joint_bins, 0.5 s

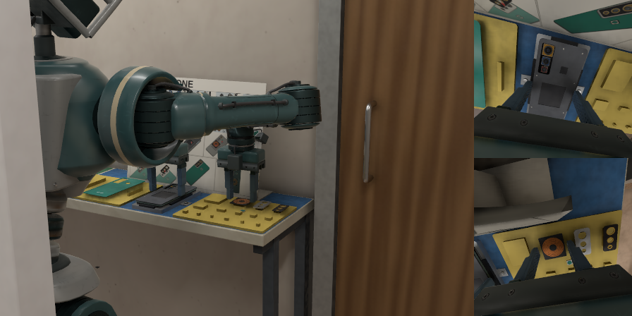R joints 89 36 -101 92 -92 78 -126, 491 -163 29, 0 0 -100, 5 -100 0, 54. L joints 88 19 -99 95 -93 81 -104, 439 29 35, 0 0 -100, 0 -100 0, 79. Torso joints 393. Base. Camera -867 -924 527, 84 48 -25, 49 -87 -1

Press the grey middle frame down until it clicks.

128 128 128 128 128 128 128 126 128 128 128 128 128 128 128 120 128 128 128 128
